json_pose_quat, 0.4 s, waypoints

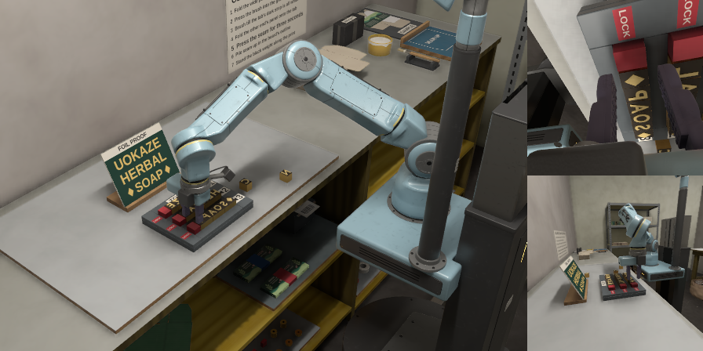R 391 502 83, 0 1 -100, 100 0 0, 32. Camera -496 1366 1064, 51 -64 -57, -78 -62 0
{"arm": {"position": [0.391, 0.502, 0.083], "rotation": [0.001, -0.708, -0.707, -0.005], "gripper": 0.032}}

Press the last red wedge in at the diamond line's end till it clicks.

{"arm": {"position": [0.367, 0.487, 0.160], "rotation": [0.000, -0.707, -0.707, 0.001]}}
